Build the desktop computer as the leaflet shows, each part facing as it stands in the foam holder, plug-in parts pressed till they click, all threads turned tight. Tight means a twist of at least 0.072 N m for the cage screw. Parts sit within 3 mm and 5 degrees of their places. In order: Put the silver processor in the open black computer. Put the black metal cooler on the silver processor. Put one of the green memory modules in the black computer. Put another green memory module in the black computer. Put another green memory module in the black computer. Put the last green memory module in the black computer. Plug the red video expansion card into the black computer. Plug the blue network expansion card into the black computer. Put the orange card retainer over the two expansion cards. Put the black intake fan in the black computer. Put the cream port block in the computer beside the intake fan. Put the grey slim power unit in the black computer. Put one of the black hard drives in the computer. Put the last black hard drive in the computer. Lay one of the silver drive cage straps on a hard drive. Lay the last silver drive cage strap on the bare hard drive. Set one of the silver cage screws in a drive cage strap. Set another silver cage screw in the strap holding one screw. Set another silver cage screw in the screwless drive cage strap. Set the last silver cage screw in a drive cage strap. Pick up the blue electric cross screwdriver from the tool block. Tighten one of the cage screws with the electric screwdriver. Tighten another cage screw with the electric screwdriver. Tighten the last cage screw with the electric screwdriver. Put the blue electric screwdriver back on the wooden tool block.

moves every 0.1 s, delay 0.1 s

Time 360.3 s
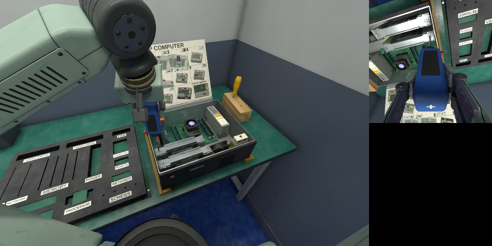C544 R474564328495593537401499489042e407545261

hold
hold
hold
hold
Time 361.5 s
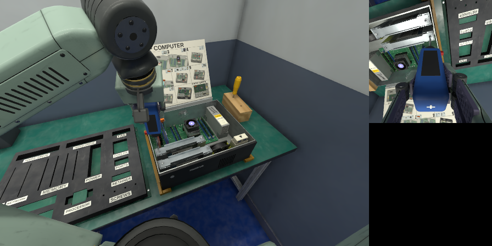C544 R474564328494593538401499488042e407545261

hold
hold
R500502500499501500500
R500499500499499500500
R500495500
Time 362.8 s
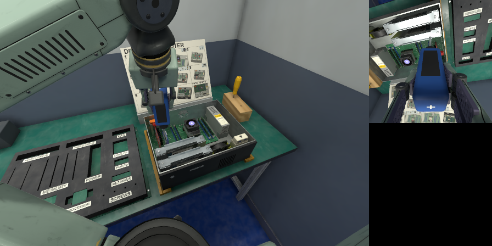C544 R483557331494593536401499487042e414535268

R553499520e530492555
R548503518e530498552
R541505515500501499500e528501543
R529507510e519506532
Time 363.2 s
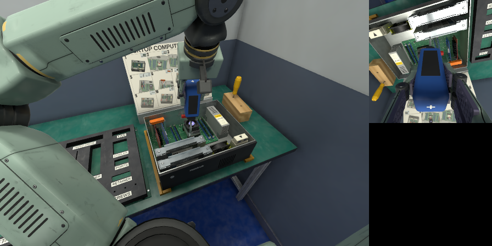C544 R504557340494593537401498489042e427529289

R516508506501501500500e510509520
R506506502e503507510
hold
R500498500
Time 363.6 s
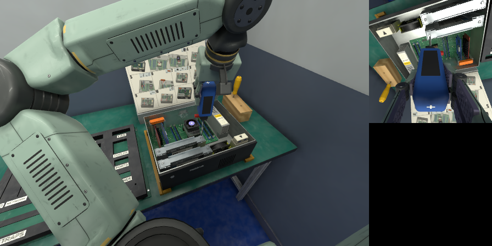C544 R513560343495593537401498490042e433531299

hold
R500500500
R500502500
R500503500501500499500
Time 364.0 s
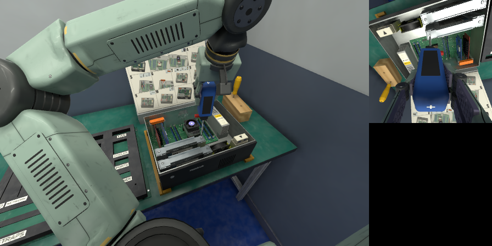C544 R513560343495593537401499490042e433532299

R500504500
R500505500
R500505500
R500504500
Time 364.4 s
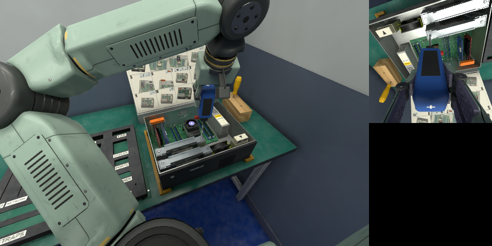C544 R513562343496592538401499490042e432533299

R500504500
R501505500
R501507501
R500509501
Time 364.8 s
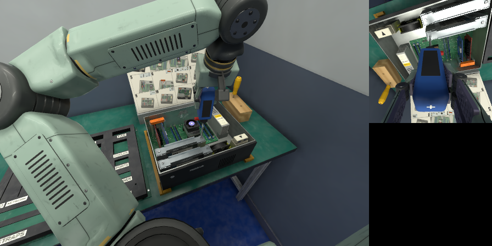C544 R513564343495592538401499490042e432533299

hold
R500509502
R500509502
hold
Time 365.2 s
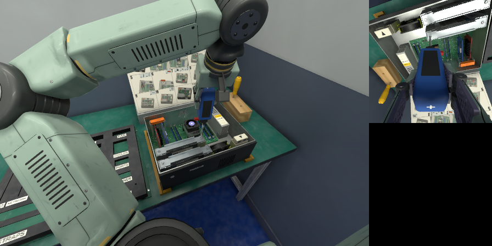C544 R513564343495592538401499490042e432533299

hold
hold
hold
hold
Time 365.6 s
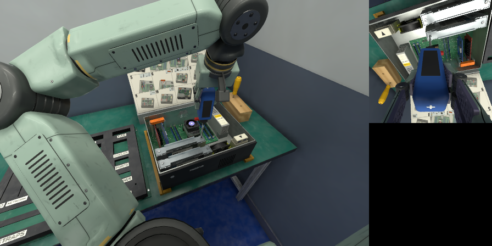C544 R513564343495592538401499490042e432533299

hold
hold
hold
hold
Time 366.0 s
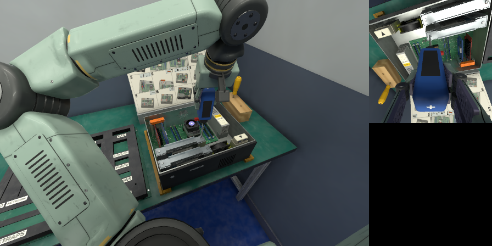C544 R513564343495592538401499490042e432533299

hold
hold
hold
hold
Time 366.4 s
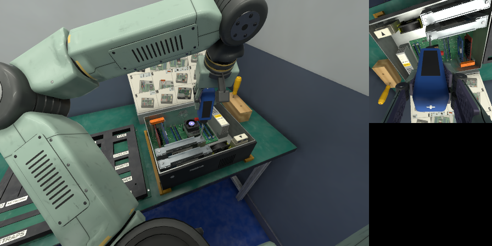C544 R513564343495592538401499490042e432533299

hold
hold
hold
hold
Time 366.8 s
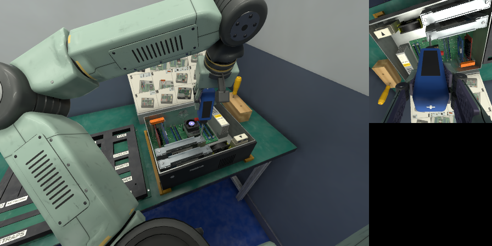C544 R513564343495592538401499490042e432533299

hold
hold
hold
hold
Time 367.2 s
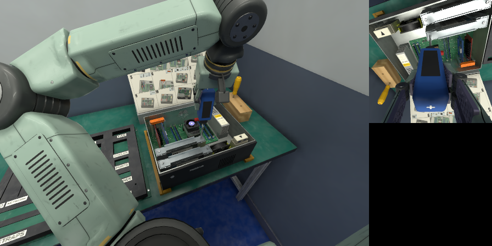C544 R513565343495592538401499489042e432533299

hold
hold
hold
hold
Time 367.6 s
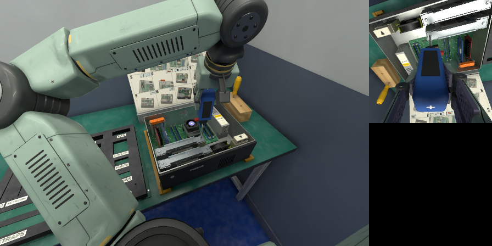C544 R513565343494592538401499488042e432533299

hold
hold
R500502500500500500500
R500498500500499500500
R500495500
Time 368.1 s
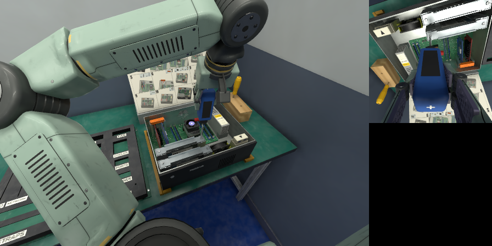C544 R513565343494592538401499487042e432533299

R500492500
R500488499
R501488498
R503488493
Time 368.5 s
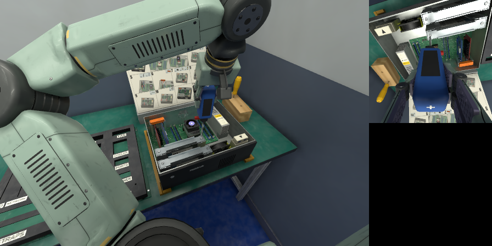C544 R513562343494592538401499487042e433532299

R506488486
R508495477500501500500
R510501473500502500500
R508505479500502500500
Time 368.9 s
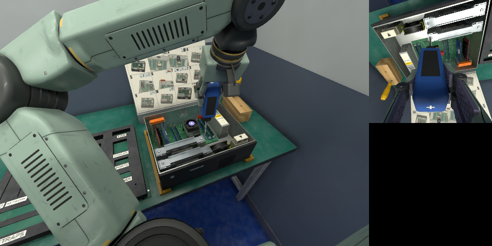C544 R515558337495592538401499488042e434529298

R505506487
R502504494
hold
hold
